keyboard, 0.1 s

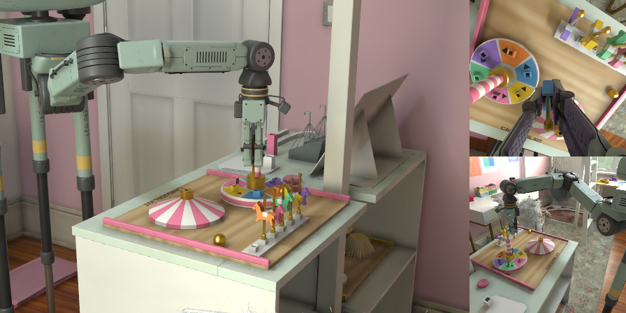R 51 453 1532, 0 100 -2, -8 -2 -100, 13. Base. Camera 1364, 0 28 96, 100 -1 0

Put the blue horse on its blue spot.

> d4 f9 w15 q1 x13
